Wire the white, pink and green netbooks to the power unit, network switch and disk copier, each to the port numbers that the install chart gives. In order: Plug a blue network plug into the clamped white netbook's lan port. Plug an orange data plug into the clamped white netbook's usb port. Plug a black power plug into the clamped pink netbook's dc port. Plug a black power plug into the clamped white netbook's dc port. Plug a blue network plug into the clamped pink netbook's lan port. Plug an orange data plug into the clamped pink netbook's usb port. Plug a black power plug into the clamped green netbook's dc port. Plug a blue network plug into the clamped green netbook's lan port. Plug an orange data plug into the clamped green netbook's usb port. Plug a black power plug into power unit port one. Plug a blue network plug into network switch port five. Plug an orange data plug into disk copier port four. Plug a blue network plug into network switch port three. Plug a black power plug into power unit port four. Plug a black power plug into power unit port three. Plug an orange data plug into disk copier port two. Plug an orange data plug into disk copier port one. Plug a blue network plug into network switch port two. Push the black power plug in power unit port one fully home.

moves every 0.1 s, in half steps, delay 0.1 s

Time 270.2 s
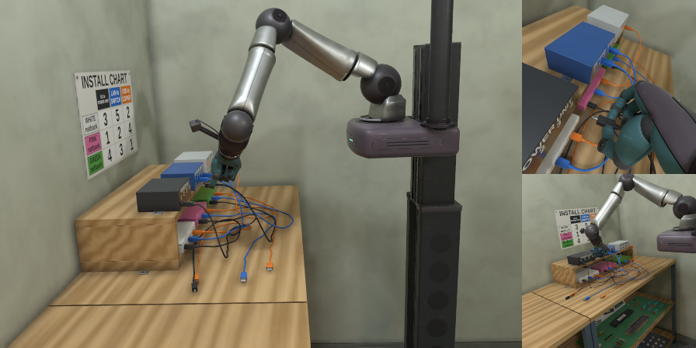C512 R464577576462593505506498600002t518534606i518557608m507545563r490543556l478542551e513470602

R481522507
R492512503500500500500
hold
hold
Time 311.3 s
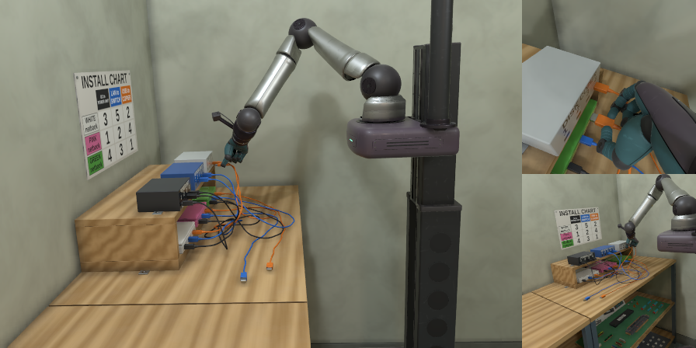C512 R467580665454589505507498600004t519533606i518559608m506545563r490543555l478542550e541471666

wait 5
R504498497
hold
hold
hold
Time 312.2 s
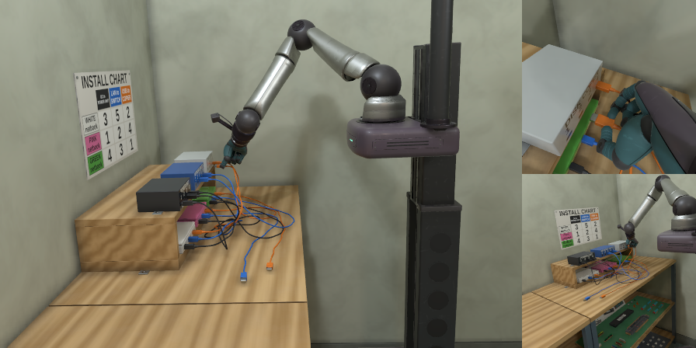C512 R466581664454589505507497600004t519533606i518559608m506545563r490543555l478542550e540472666

R496498501500498500500
R490500502500496502500
R486500500500494502500
R486500500500494502500
R488498500
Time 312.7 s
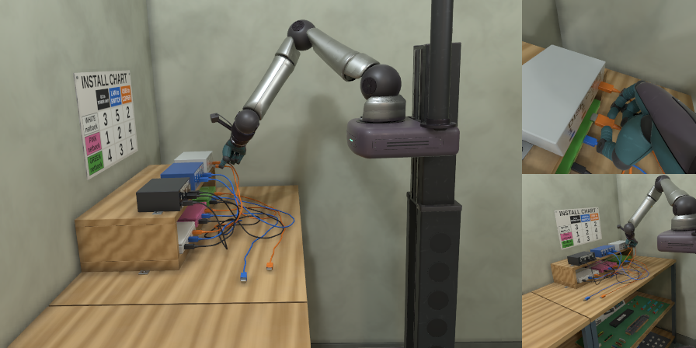C512 R465581664454589505505497600004t519533606i518559608m506545563r490543555l478542550e539472666

R488498502500496500500
R490498502
R492498501
R492498501
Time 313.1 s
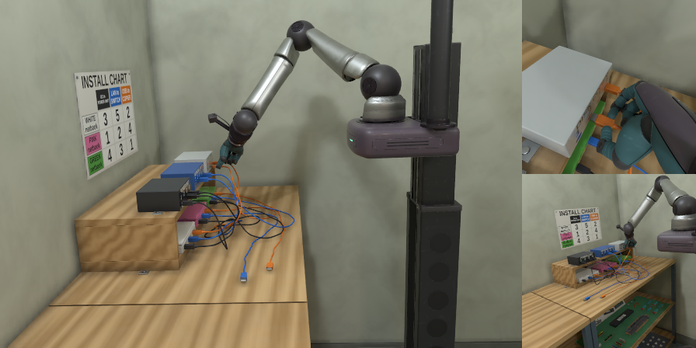C512 R462581664454588503503497600004t519533606i518559608m506545563r490543555l478542550e539473665

R492498501
Rt500509496i502490495r500500501l501500501
Rt501511495i502489494
Rt501513494i502487493
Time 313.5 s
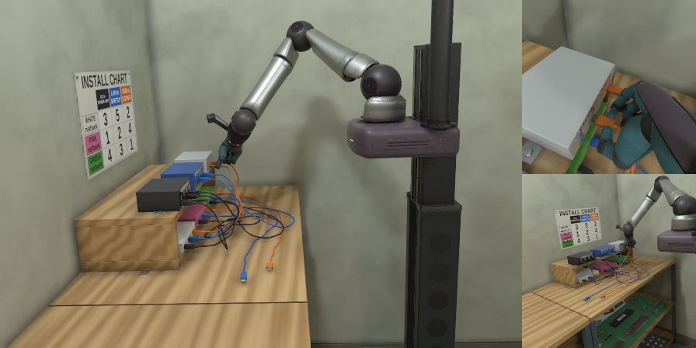C512 R461581665454589503503498600004t518533606i519559608m506545563r490543555l478542550e538473665

R498498498t502514493i502486492
Rt502516492i503484491
Rt503518490i504483489
R498498498t503522487i504479486
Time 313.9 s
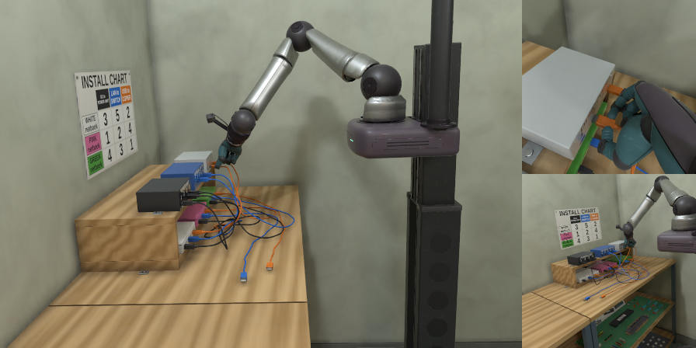C512 R461581665454589503503497600004t517533606i518559608m506545563r490543556l478542551e538473665

R496498499500504500500t505529479i507473478
R493498497500506500500t505530478i507472477
R491498497500508500500t505531477i507472476e488512498
R490498498500508500500i507471476e488512498
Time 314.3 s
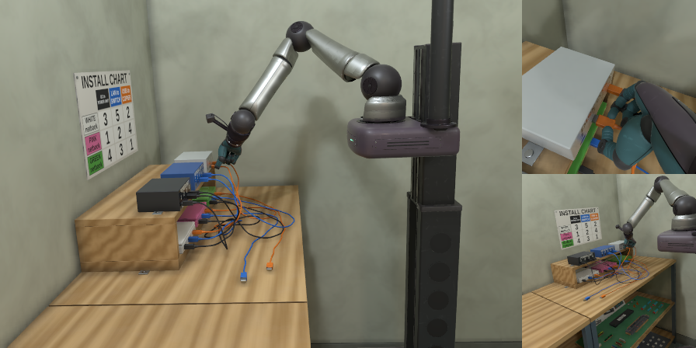C512 R461581665454589504504498600004t517533606i518560609m506545563r490543556l478542551e538473665

R488498498500508500500e488512498
R488498498500508502500
R485498496500508502500
R485498496500508502500
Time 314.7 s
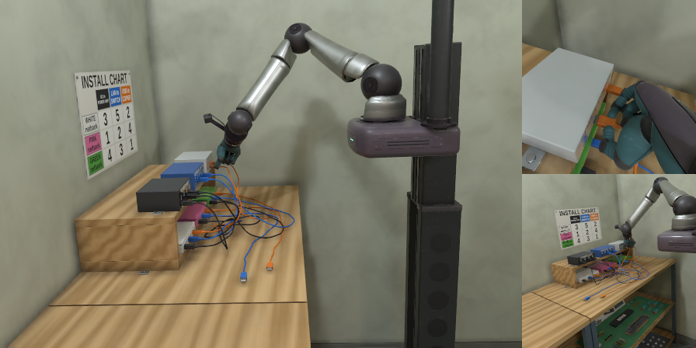C512 R460581665454589507509497600003t516535606i518561609m506545563r490543556l478542551e536475665

R483498495500508500500t508528479i508469475
R483498495500508500500
R481498495500508500500
R485500496500508500500
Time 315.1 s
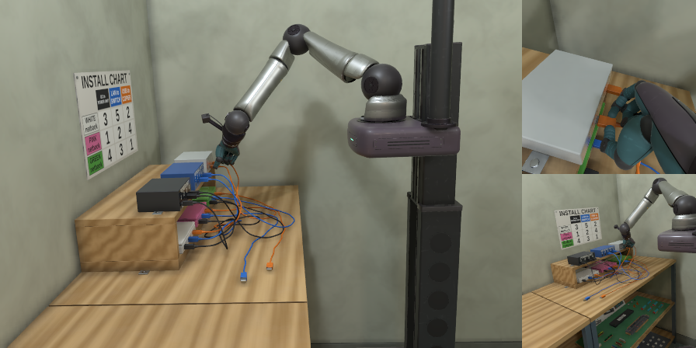C512 R459581664454588509514497599003t516535606i518562609m506545563r490543556l478542551e535476664

R484498498
hold
Rt506528479i508469475
hold
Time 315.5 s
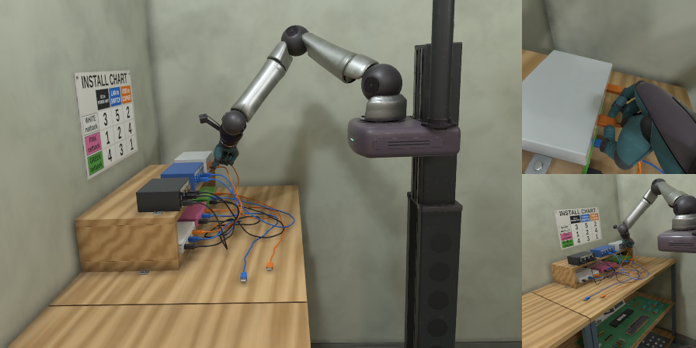C512 R459581664455589511518497598003t516536606i518562609m506545563r490543556l478542551e533477663

hold
hold
hold
R496498499500500500500t506520487i505475484
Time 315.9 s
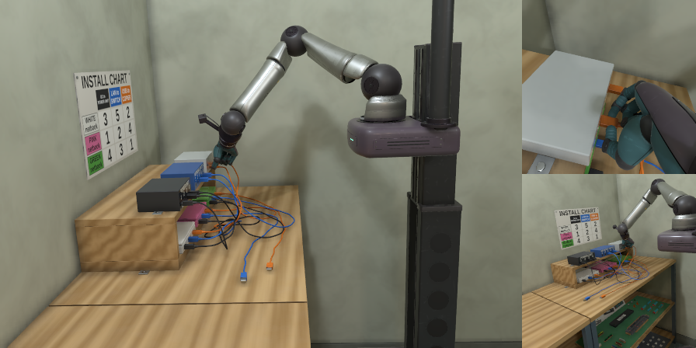C512 R458581664455589511518497598002t513536605i518562609m506545563r490543556l478542551e533477663

R500498500t502506497i502492497
Rt500499500i500501500
R500498498t499496501i499504500
R502488500t500495501i499506500
R508476497
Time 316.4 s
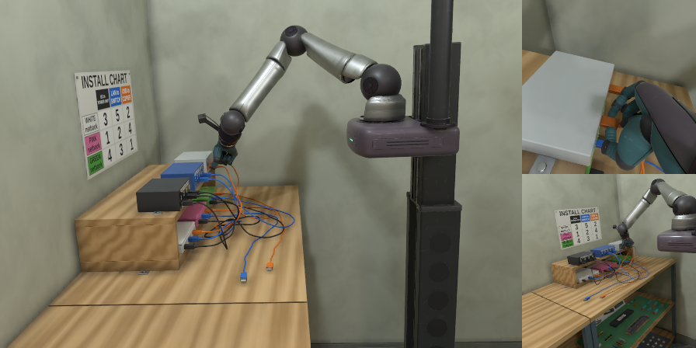C512 R458581664455589511518498598006t513534606i518564609m506545563r490543556l478542551e533476663

R519460491500498500500t502497500i500501499m500499504r500499502l500499501
R531452481500494500500t503498500m500498507r500500504l500499503
R548444468500490500500t503498500m500498508r500499503l500499504
R563438452500484500500i500499499m500500506r500498506l501497504e552436494
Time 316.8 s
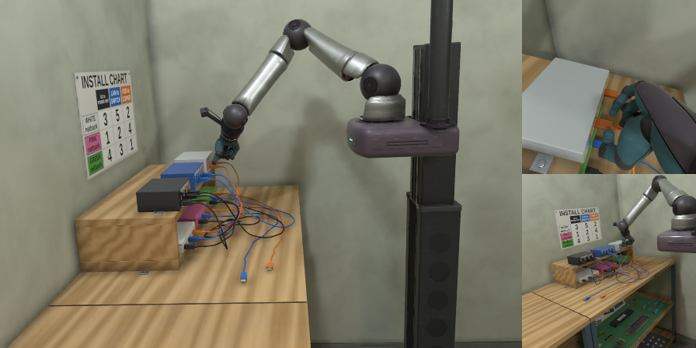C512 R461575662455589510516497599010t515530606i518567608m506543568r490542559l478541553e536472662

R572440432500476500500t501499500m500501504r500498505l501498505
R576446413500470500500m500501503r500500503
R567466395498462500500r500500502l500500503
R554486380498458500500r500500502e513468480
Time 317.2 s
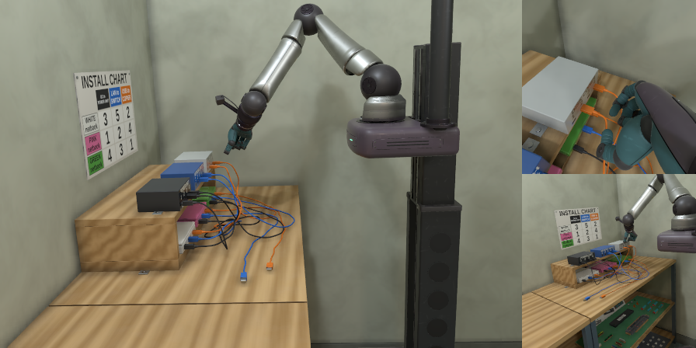C512 R472565651453588504503497600011t517529606i518566608m506544574r490541564l479539558e545460661

R545502374498454500500e493488483
R539510371498454500500e479500483
R539512371498454500500e471504480
R538512369498454500500e464510477
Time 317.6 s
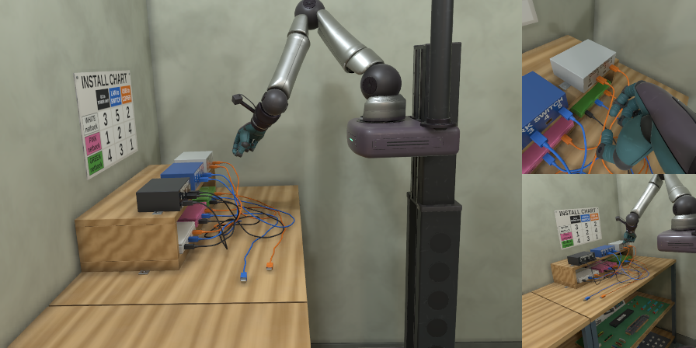C512 R480565629454588491477498597011t517529606i518566608m506544574r490541566l479539559e545456657

R538510369498452500500e460514474
R538510369498452500500e455518471
R536512369498452500500e448522467
R536512369498454500500e443524460
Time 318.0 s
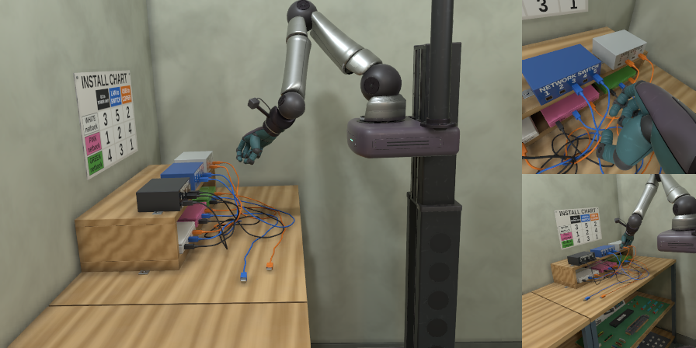C512 R486567607458588478451499587011t517529606i518566608m506544574r490541566l479539559e539458653

R536512369498454500500e440528455
R536512369498454500500e442528450
R536512369500452500500e441530446
R536512369500452500500e442530440
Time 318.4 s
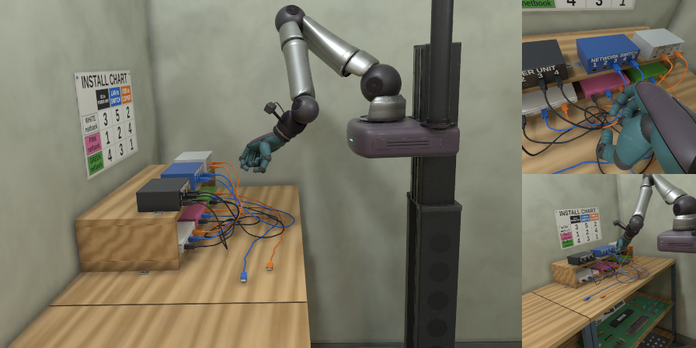C512 R493569584466588467430499571011t517529606i518566608m506544574r490541566l479539559e529463645

R537512371498452500500e446532436
R537516371498454500500e447534433
R534530377498454500500e445546434
R529548388498452500500e446560438
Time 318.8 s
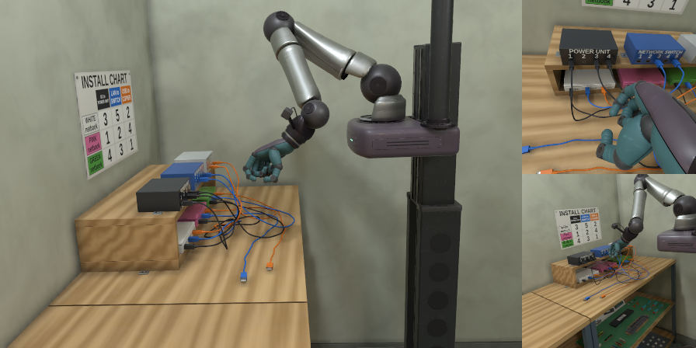C512 R499572562476588459413499550011t517529606i518566608m506544574r490541566l479539559e519468634

R524578409498454500500e444582450
R518602432498458500500e446600464
R512618458498464500500e454610477
R505622477498468500500e464608491
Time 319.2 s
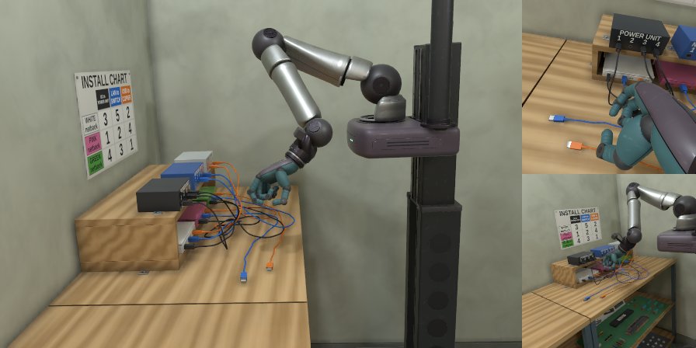C512 R503585546488588454403500526011t517529606i518566608m506544574r490541566l479539559e510480625

R502610490498474500500e475594498
R502594498500480500500e484580500
R502568500500486500500
R502548500500490500500
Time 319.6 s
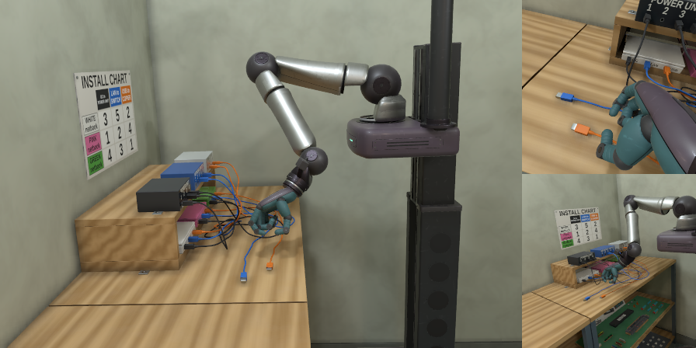C512 R503604543495588452401500511011t517529606i518566608m506544574r490541566l479539559e505497623

R502526502
hold
hold
hold
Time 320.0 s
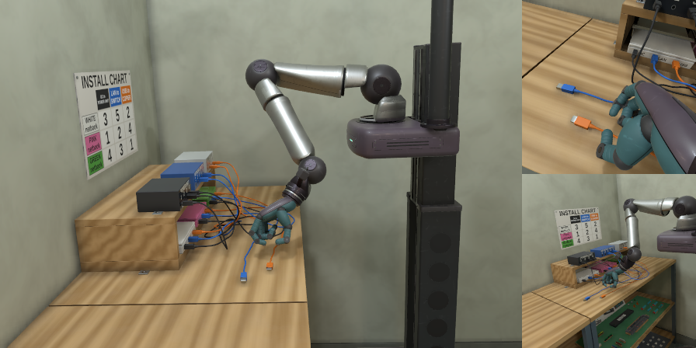C512 R503608543496588452400500507011t517529606i518566608m506544574r490541566l479539559e504502623

hold
hold
R500498502
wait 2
R499504492
R499512482500502500500
R497520468
R496524458500504500500
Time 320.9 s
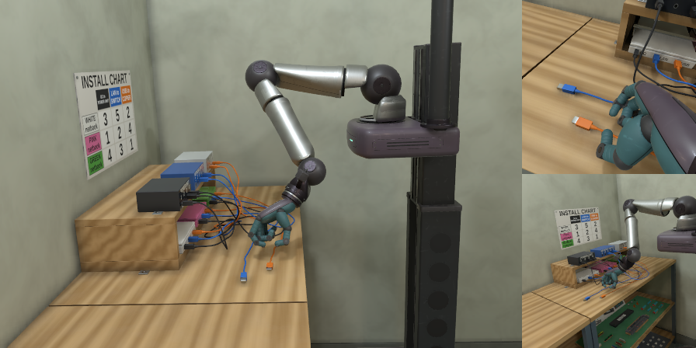C512 R503610542496588452400500508011t517529606i518566608m506544574r490541566l479539559e504503622

R495526456
R498528460500504500500
R498526474
R500524486
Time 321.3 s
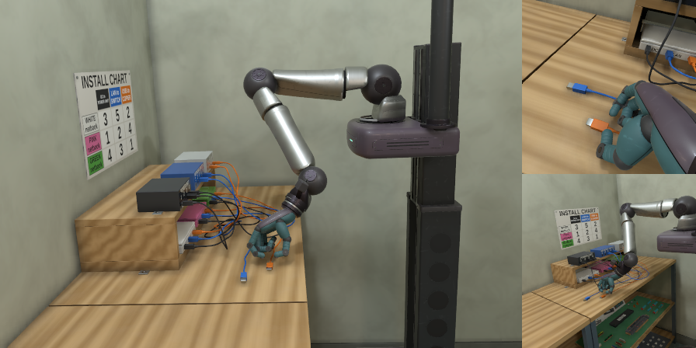C512 R502615534495588452401500510011t517529606i518566608m506544574r490541566l479539559e502510613

R499520496
R502518500
R502512502
hold
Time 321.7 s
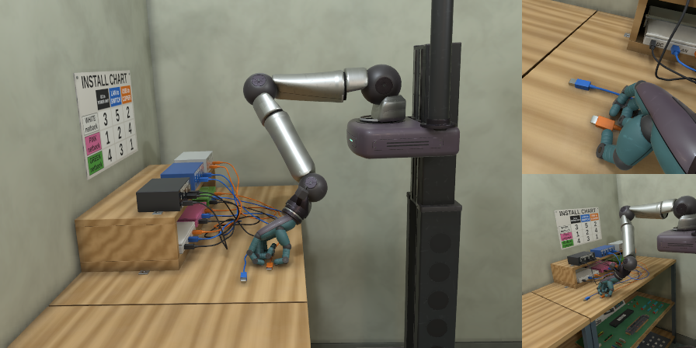C512 R502618533495588452401500510011t517529606i518566608m506544574r490541566l479539559e502512612

hold
Rt501499501
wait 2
Rt500505500i500495500
hold
Ri501495500
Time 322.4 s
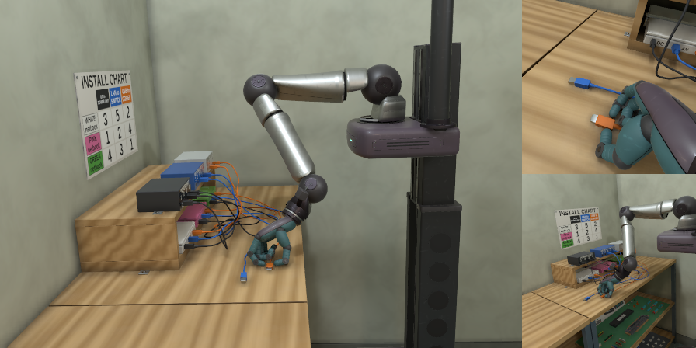C512 R502618533495588452401500510008t518530606i518564608m507544574r490541566l479539559e502513612

Ri501495500
Rt500497500i500499500
Rt500503498i501495497m500500499r500500499l500501499
Rt501511494i502490493m500500497r500500497l501500497
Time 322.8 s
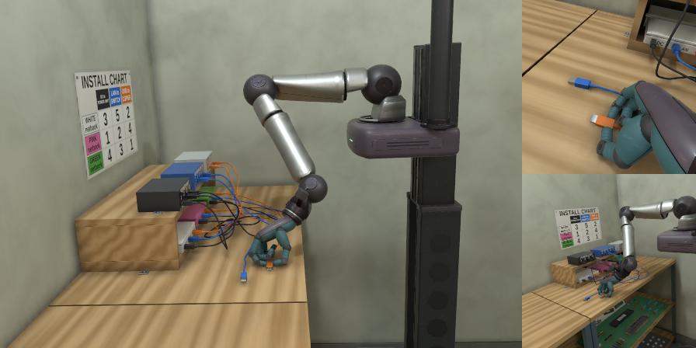C512 R502618533495588452401500510006t518531606i518560608m507544574r490541566l479539559e502513612

Rt501513493i502488493
Rt501508496i501493496m500500497r500500497l501500497
Rt500505498i501495498m500500497r500500497l501500497
R502492502m500500497
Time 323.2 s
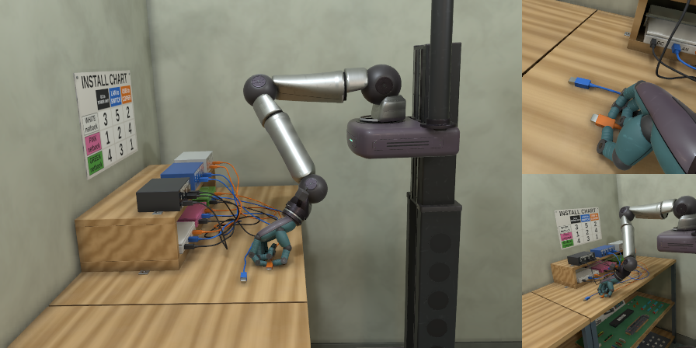C512 R502619533495588452401500510004t518533606i518560607m507544570r490541562l479539556e502513612

R502480502m500500497r500500497l500500498
R501464506500502500500t500507497i501492497m500500497l500500498
R502448512500504500500m500500497r499501497e503460518
R504434526500512500500e506454523
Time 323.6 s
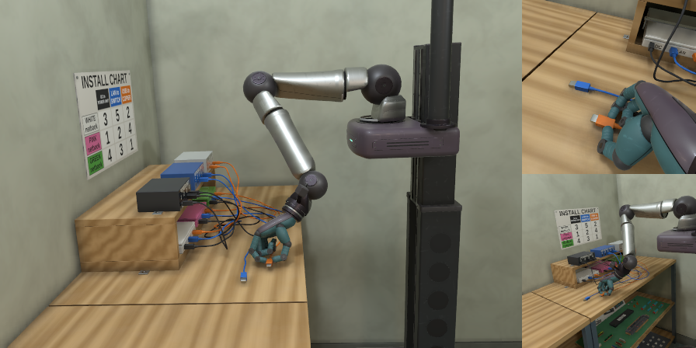C512 R502615534495588452401500511004t518533606i518560608m507544567r491540559l479539553e502511612

R507422545502522500500t501507497m500500497l500501499e507444535
R508412566502534500500
R506404580504540499500t501508496i502491495m500501498r500501499l500501499
R503406585504544499500t501510495i502489494l500501499
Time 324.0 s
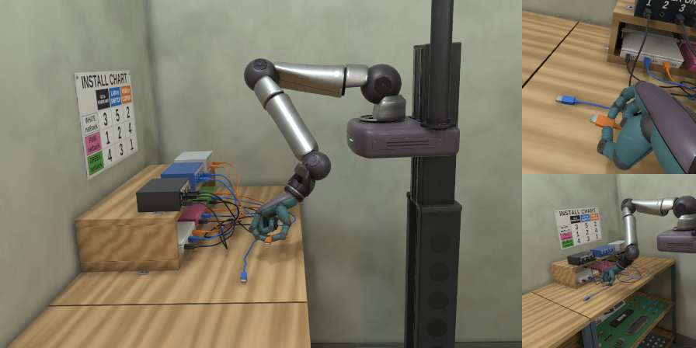C512 R502602541489588454403500524004t518533606i518560608m507544563r490541557l479540552e503502617

R495412586504546499500t501512494i502488493r500501499
R489424583504548499500t501513493i503486492r500501499l500501499e525444541
R482432582504550499500t501515492i503485491e525452541
R480440580506550499500t502517491i504484490e524458539
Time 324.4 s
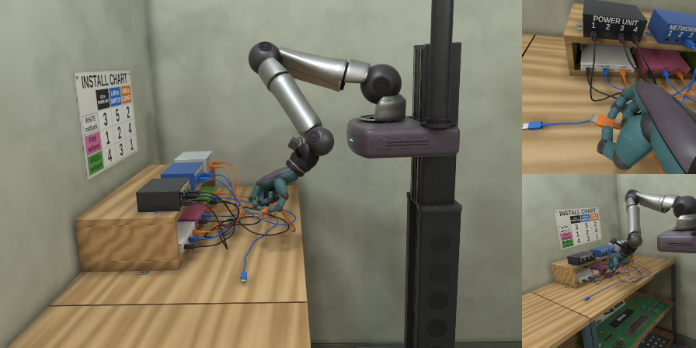C512 R500588555478589460413500549004t518533606i518560608m507545563r490542556l478541551e507490625

R478444578506550499500
R475446577506548499500
R473448575504548499500
R472450581504548499500
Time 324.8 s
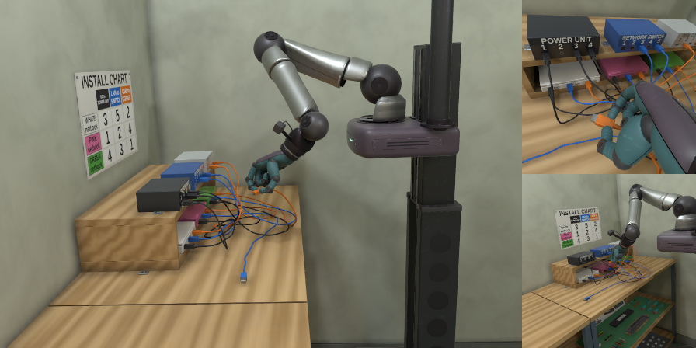C512 R496578569468590471430498572004t518533606i518559608m507545563r490543556l478541551e511483632

R471454589504548499500e535466545
R471460604506548499500t501513494i503487493r500501499e539470557
R471470616504544499500t500508496i502491495m500500499l500501500e547474566
R471482628504540499500i501492496e553474571
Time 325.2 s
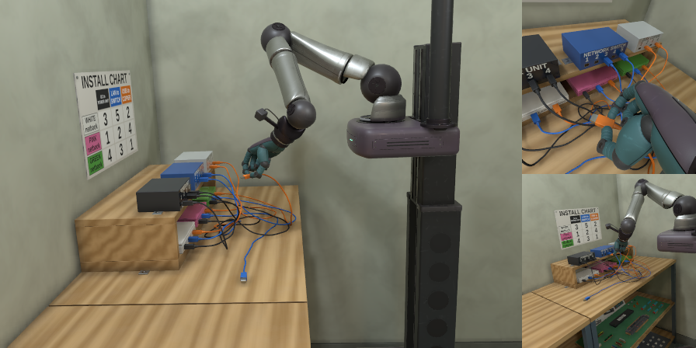C512 R490571584462591483453497588004t518533606i520559608m507545563r490543556l478541551e517476639

R472492632504534501500t500507496e558474572
R474498636504530499500e561480569
R474500636504528499500e561484565
R474500636504528499500e560488562
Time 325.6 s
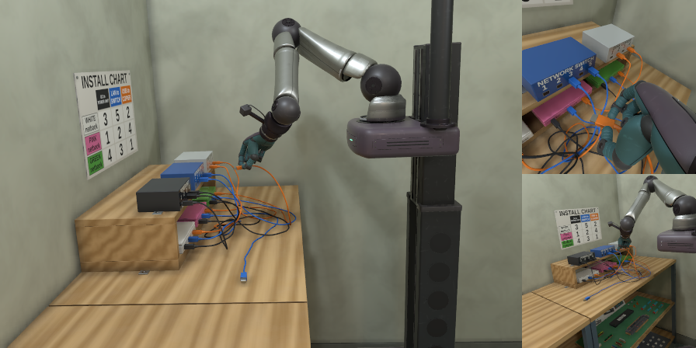C512 R485570607460591493471495596004t518533606i518559608m507545562r490543555l478542551e526472651

R474500634502530502500e557490554
R474502636502530502500e554492548
R474500634502528500500e553494544
R472504630504528499500
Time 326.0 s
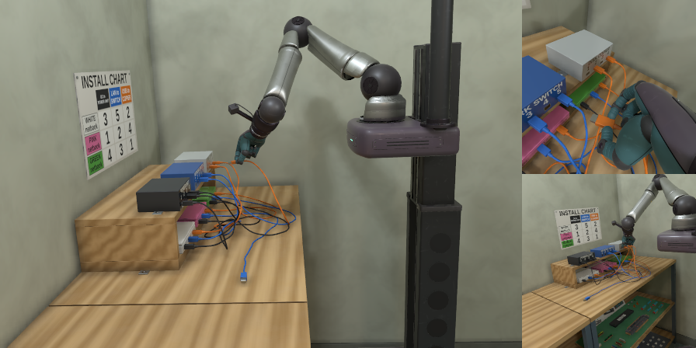C512 R480570630459591501488494599004t518533606i518560608m507545562r490543555l478542551e536470661

R470508620504526499500
R465516601502522500500
R461526575502516500500
R457532551502512500500m500500501
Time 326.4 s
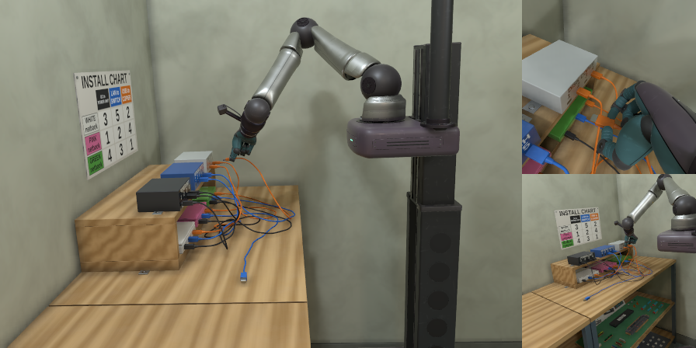C512 R474572650461592508502493600004t518533606i518560608m507545562r490543555l478542551e542471667

R459538533502508502500t501509496i502490495e472544504
R463534522t501507496i502492495e474542504
R472530512
R483520505500502500500
